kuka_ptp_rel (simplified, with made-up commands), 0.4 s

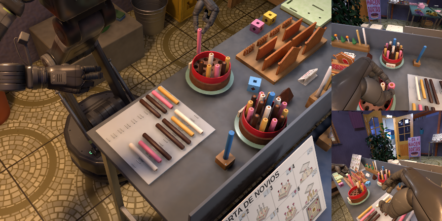R joints 24 64 -4 107 121 -63 5, 411 -247 1157, -15 78 -61, 88 39 28, 24, tips 15 27 124, 23 66 126, 7 66 125, -10 40 66, -21 39 60. L joints 62 71 -62 135 46 -63 108, 434 197 1070, 24 -58 -78, -90 -44 4, 4, tips 15 -30 124, 16 -54 125, 6 -45 63, -10 -43 56, -21 -40 52. Torso joints 354. Base. Camera 1104 -602 1932, -45 42 -79, 68 73 0

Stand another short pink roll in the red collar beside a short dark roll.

L: PTP_REL {A1 -8.34, A2 -1.10, A3 -3.11, A4 -3.27, A5 -9.43, A6 6.34, A7 2.50}
L: GRIP(0.0)
